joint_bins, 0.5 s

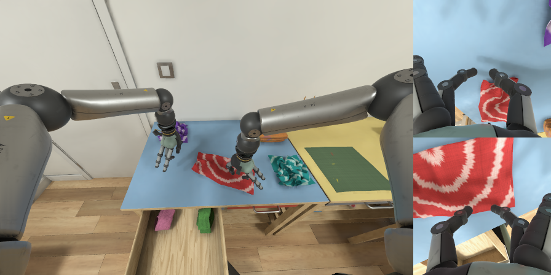R joints 110 30 -123 116 -64 2 -70, 477 -159 847, 7 -4 -100, -47 -88 0, 34, tips 0 -28 145, 23 103 129, 0 24 146, -23 102 129. L joints 103 23 -114 84 -72 14 -60, 591 147 866, -1 -1 -100, 87 -50 0, 21, tips 0 22 144, 23 -101 131, 0 -17 144, -23 -101 130. Torso joints 676. Base. Camera 138 -3 1408, 72 -2 -69, -3 -100 0

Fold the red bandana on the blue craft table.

125 113 129 85 129 147 97 61 128 128 128 128 128 127 128 130 129 128 130 127 125 123 132 140 129 121 214 61 128 131 129 128 126 126 128 122 130 128 126 126 128 128 128 128
